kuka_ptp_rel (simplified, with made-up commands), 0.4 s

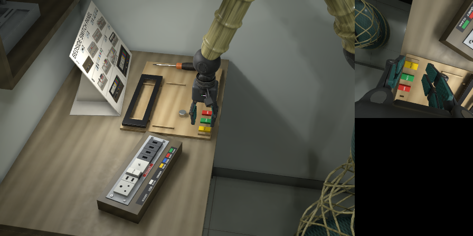R joints 146 5 -21 128 25 -20 79, 544 -395 868, 1 1 -100, 85 -53 0, 53. Torso joints 584. Base. Camera 1052 649 1868, -28 -70 -65, -93 36 0

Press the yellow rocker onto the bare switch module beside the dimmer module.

PTP_REL {A1 -0.91, A2 1.75, A3 0.03, A4 0.84, A5 -0.13, A6 2.42, A7 -1.18}
